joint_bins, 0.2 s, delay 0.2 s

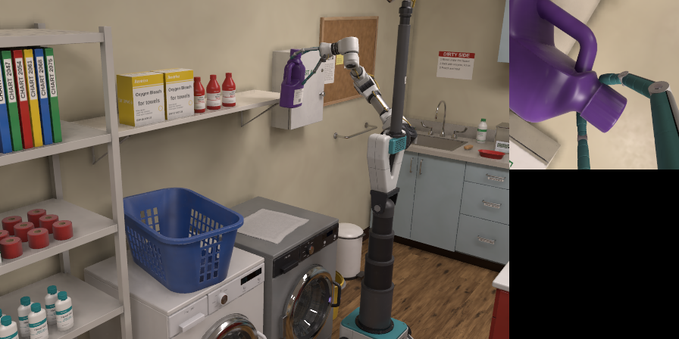R joints 124 22 -59 112 59 -99 69, 536 30 1724, 95 24 -22, 22 5 98, 119, tips 0 -138 177, 29 -3 198, -30 -6 197. Torso joints 467. Base. Camera -1053 2261 1971, 61 -74 -29, -77 -64 1

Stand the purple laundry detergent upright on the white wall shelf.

128 120 123 104 122 142 116 153 128 128 128 128 128 128 128 128 128 128 128 128 128
